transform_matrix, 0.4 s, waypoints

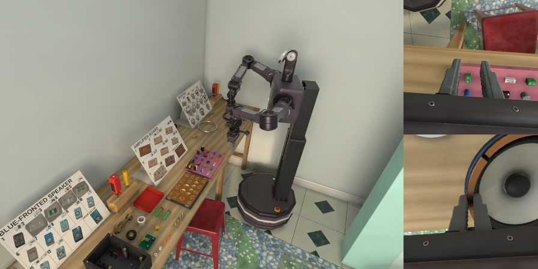R 412 -143 922, 0 0 -100, -30 -95 0, 8. L 363 280 930, 0 0 -100, 30 95 -1, 26. Base. Camera 376 1658 1964, 12 -82 -57, -99 -16 3
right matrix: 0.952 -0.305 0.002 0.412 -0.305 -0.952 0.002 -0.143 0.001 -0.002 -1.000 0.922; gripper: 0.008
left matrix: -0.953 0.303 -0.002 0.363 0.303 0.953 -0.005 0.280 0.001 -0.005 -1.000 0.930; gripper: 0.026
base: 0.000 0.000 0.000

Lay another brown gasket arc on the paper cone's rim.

right matrix: 0.951 -0.308 -0.001 0.410 -0.308 -0.951 -0.003 -0.143 0.000 0.003 -1.000 0.908; gripper: 0.000
left matrix: -0.953 0.303 -0.005 0.362 0.303 0.953 -0.011 0.280 0.001 -0.012 -1.000 0.930
